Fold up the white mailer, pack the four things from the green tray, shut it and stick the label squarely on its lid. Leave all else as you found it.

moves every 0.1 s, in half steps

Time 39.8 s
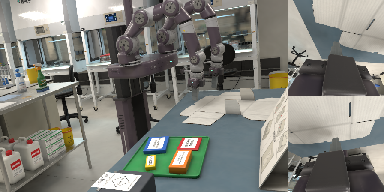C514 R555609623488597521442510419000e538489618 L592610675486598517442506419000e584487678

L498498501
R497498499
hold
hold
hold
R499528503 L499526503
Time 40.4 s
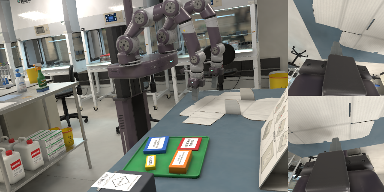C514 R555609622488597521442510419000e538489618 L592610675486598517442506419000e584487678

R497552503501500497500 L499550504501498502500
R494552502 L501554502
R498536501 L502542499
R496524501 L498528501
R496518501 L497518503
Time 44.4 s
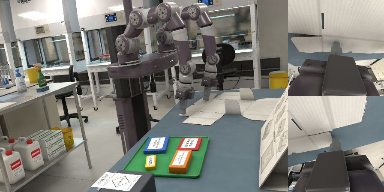C514 R534617594480598510443496418000e531494599 L573620648474597502443486419000e577497663

R498500501
R499498503498500501500
hold
hold
R498514501 L494500496503500497500
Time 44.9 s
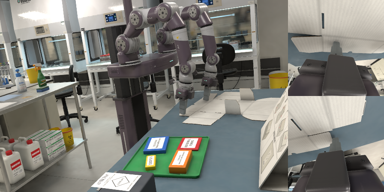C514 R534617594480598509442495418000e531494599 L573620648474597502443486419000e577497662

R498526501 L489502493505500496500
R498526501 L492508494
R498518501500498500500 L496512499
R499510503 L499512503
L499510503502500499500
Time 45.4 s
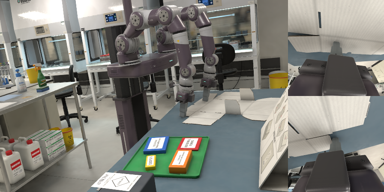C514 R534621594480598508443495418000e532498598 L572621647476597504443489419000e575498660

hold
hold
R502508506 L499512503
R506508511 L499514503
R507506515
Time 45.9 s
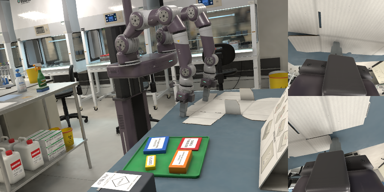C514 R535621594480598508443495418000e532498599 L572621647477597505443490419000e575498660

R510504518
R508496516 L498514501499500503500
R506486511
R506476511
R508472512
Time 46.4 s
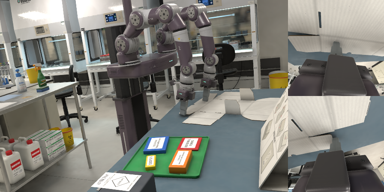C514 R535618596479597508443494418000e533496601 L572621647477597505443490418000e575498660

R510472516
R512472517
R515470520
R519470525
R524472532505500496500
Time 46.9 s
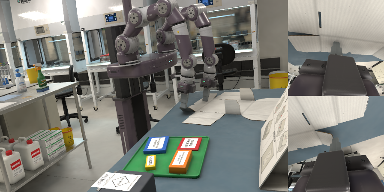C514 R538610599479597508443494418000e532489605 L572621647477597505443490418000e575498660

R528474539508500493500
R531476542510500492500
R534480544510500492500 L499514503
R534492545510500492500
R535502547510500492500
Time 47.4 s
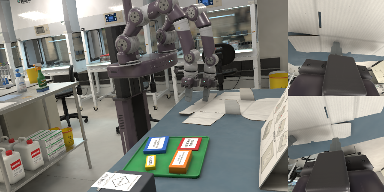C514 R546606610485598515443504418000e533485611 L572621647476597504443489419000e575498660

R533514548511500494500
R532522544511500494500
R527532537510500492500
R523538530508502493500 L499510504
R516538522506502494500 L508488516502500499500
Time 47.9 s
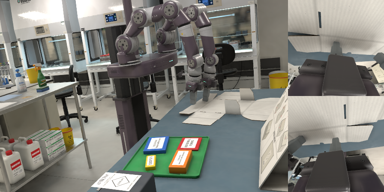C514 R552614620489597523443513419000e538492614 L572621647476597504443489419000e575498660

R509532514503500497500 L522466535505500496500
R505526509 L544462567508500493500
R501520508 L561472593512500492500
L570480607514500491500
R499504503 L569486603514500491500
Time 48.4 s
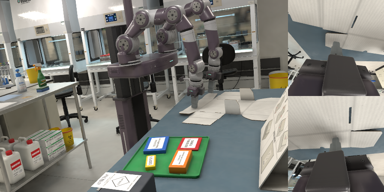C514 R553619622490597524443514419000e540498614 L584614665481598511443498418000e582490671

L551508576512500492500
L530528545
L511526520
hold
hold
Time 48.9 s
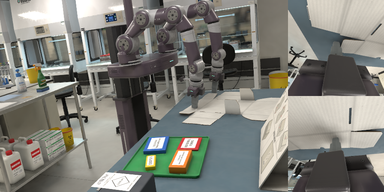C514 R554619622490597524443514419000e540498614 L592618676484597516443504418000e589493676

hold
R502500506496500501500 L498512501502500499500
R505502509495502504500 L500524500
R503508508 L500526500
R499514503498500501500 L500518500
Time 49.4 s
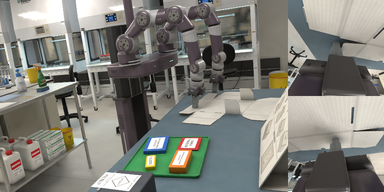C514 R554620623489597522442511419000e541498616 L592621676484597517443505418000e589497675

L498510501
hold
L498510501500502500500
hold
hold
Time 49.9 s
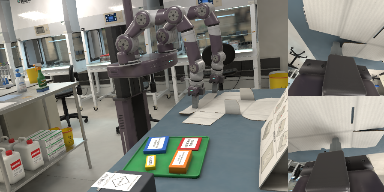C514 R554620623489597521443511419000e541498616 L592621676485598516442505418000e589497675

R498512501501500502500 L496508495
R498514501 L493506492
L489504487
L488502483
L490494489
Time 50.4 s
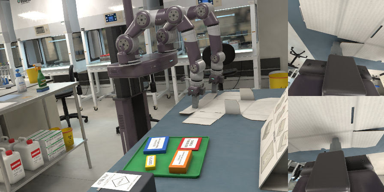C514 R554620623488597520443510419000e542498616 L590621674485597517442506418000e588497674

L494486494
L494478496
L494474494
L493472492
L492470490
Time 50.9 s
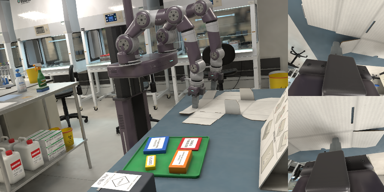C514 R554620623488597521443511419000e542498616 L589616673485597517442505419000e586492674

L489470487
L487470481
L483470474497500503500
L479470469493498504500
L472474461492500507500
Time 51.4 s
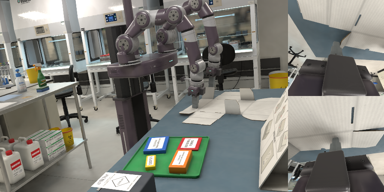C514 R554620623489597521443511419000e542498616 L585608667483598514443502418000e581486673

L468482456492500507500
L467492452492500507500
L468504454492500507500
L468516456490500508500
L471524457490498508500
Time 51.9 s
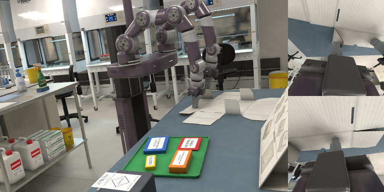C514 R554620623489597521443511419000e542498616 L578608656478597508442493419000e576486668

L475532462489500506500
R496510499 L479538469491500505500
R487490487499500503500 L484538478
R475466468497500503500 L491534486
R452462438493500504500 L494528494498500501500
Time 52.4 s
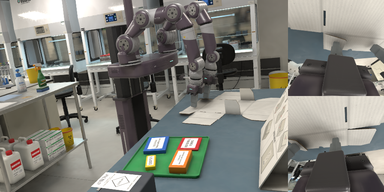C514 R552616618488597519442509419000e540495615 L573618649474597503443487419000e576494663

R431470414488500508500 L493522498
R420480400487500511500 L494512500
R425488403487500511500
R443510426488498508500 L498506501
R466528456492498507500
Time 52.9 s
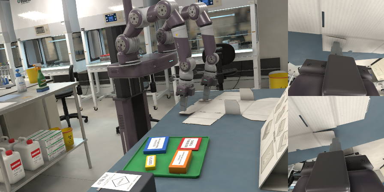C514 R535614596481598510442497418000e531491601 L572619648474597502443486419000e576496662

R483524480
R494510494
hold
hold
R500510500
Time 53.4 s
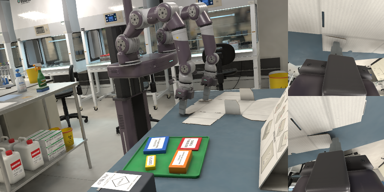C514 R534617594480597509443495418000e531494599 L572619648474597502443486419000e576496662

R500520500
R498522501
R500516500
R501508504
R505506509
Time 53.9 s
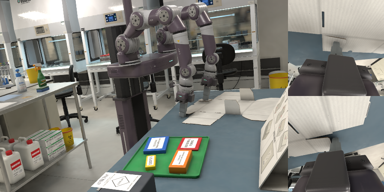C514 R534620594479597509443495418000e532498599 L572619648474597502443486419000e576496662

R508506512
R510504516
R509496514
R506488513
R505478509
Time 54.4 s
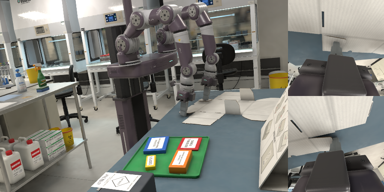C514 R535619596479597508443495418000e533497600 L572619648474597502443486419000e576496662

R505474509
R506472511
R509470514
R512470517
R513470519
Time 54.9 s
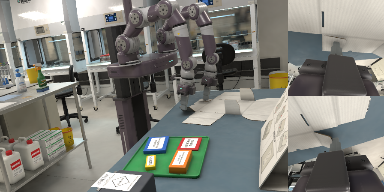C514 R537612599479597508443495418000e532491603 L572619648474597502443486419000e576496662

R519470525503500497500
R524468532506502494500
R530474538508502493500
R532482546508500493500
R535492547508500493500
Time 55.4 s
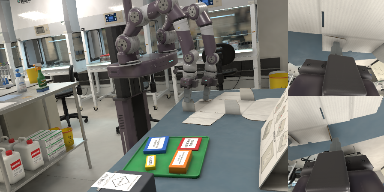C514 R544606608484598514443502418000e532485609 L572619648474597502443486419000e576496662

R533502548511500494500
R532514544511500494500
R529524543510500492500
R525534538510500492500
R519538532508500493500
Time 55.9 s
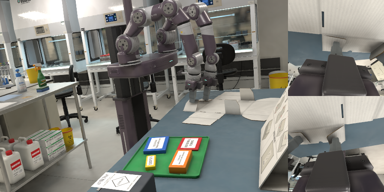C514 R551612619488597522443512419000e537490614 L572619648474597502443486419000e576496662

R513536521
R508532512503500497500
R504528507
R501522504
R499514503
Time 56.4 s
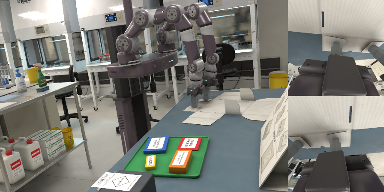C514 R553618621490597524444514419000e540497614 L572619648474597502443486419000e576496662

hold
hold
R498504501 L499500503
R494478494497502503500 L501476508504500499500
R489448487495502504500 L507446515505500496500
R482424479492500507500 L512422523508500493500
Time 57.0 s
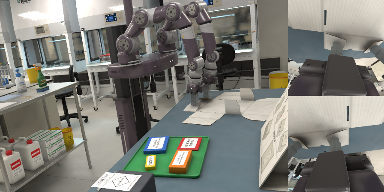C514 R553614620489597522443512419000e538492615 L574614649475597503443488419000e575492664

R474416473488500508500 L515416531512500492500
R473422469486500509500 L520424533514500491500
R477436470489500510500 L521438531512500492500
R485464480 L515464520509500495500
R493488492497498503500 L505486509
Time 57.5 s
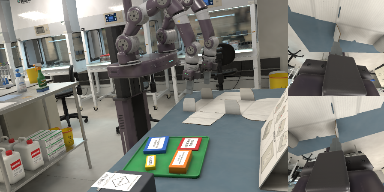C514 R547597613483598514442502418000e531478616 L578598656482598512442499418000e572477670

hold
R498498501498500501500
hold
hold
hold
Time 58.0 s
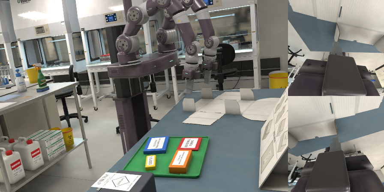C514 R547597613483598513442500418000e531478616 L578597657482598513442500418000e571477670

hold
R533498510502470489540 L499502503494532502540
R565500518504440475540 L497502505487566504540
R584500524504422467540 L498504507483586506540
R589500527505416465540 L496504508483590506540
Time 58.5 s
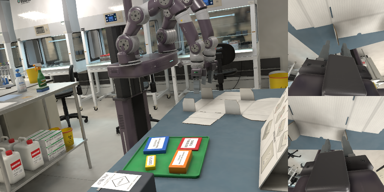C514 R560597617494599511482509402054e533479619 L578598657484598511412491453054e571477671

R592498528507414464540 L496504508483592506540
R590498529507416464519 L496504506483590506525
R590498529505416465500 L496504506483590506500
R591498531505416465500 L496506506481592506500
R589506531507418464500e527538497 L496514506483586506500
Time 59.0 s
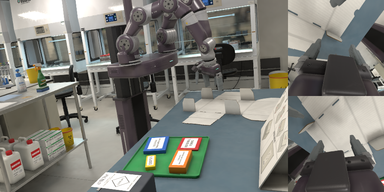C514 R584597624513597519556509418088e537484623 L577600659487599507407485533094e570477672

R582518529507422466500e533548493 L496526506487572504500
R558546521504444475500 L497542503492544503500
R529570511502470487500 L498554501496516501500
R508582506502490493500 L498558501
R499578503501498496500 L496554501
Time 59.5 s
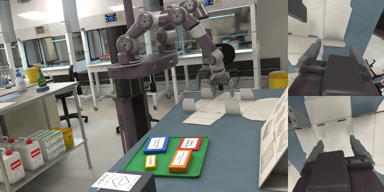C514 R595612628519594529582501443088e545500621 L577613659486599506420485558094e574486669

R496558499 L498532501
R496538499
R496524501 L498500501
R496516501
R498510501 L498498501
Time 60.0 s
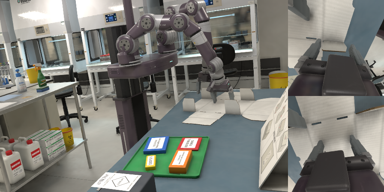C514 R595619628520594528582500442087e546508621 L577616659487599505419486557094e575490668

hold
R498510501
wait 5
L501500497
hold
hold
